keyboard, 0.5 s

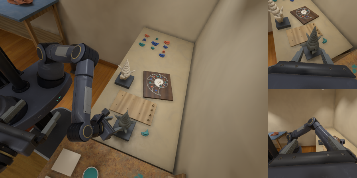R -239 434 214, 27 7 96, 96 2 -27, 110. L -2 685 289, 54 69 47, 66 0 -75, 61. Base. Camera 875, 11 79 60, 99 -14 0

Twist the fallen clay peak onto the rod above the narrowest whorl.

esc
